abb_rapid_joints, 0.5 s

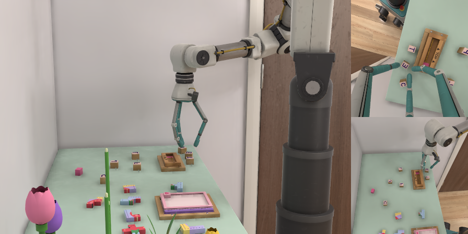R joints 6 60 -36 122 49 -84 40, 381 -346 54, 0 0 -100, 100 10 0, 31, tips 0 -38 200, 12 7 200, -12 7 200. Torso joints 519. Base. Camera 72 1222 466, 21 -96 -20, -98 -21 0
MoveAbsJ [5.8,60.2,-36.2,121.8,49.1,-84.0,39.8], vmax, fine, tool0;
g_MoveTo 30.5;
Set_thumb [0.0,-38.2,199.9];
Set_index [11.6,6.7,199.9];
Set_middle [-11.6,6.7,199.9];
Set_torso [518.6];
Set_base [0.0,0.0,0.0];

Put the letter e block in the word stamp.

MoveAbsJ [4.4,59.9,-35.9,120.7,48.1,-82.6,41.7], vmax, fine, tool0;
g_MoveTo 29.9;
Set_thumb [0.0,-38.0,199.8];
Set_index [11.4,6.4,199.8];
Set_middle [-11.4,6.4,199.8];
Set_base [0.0,-0.1,0.0];
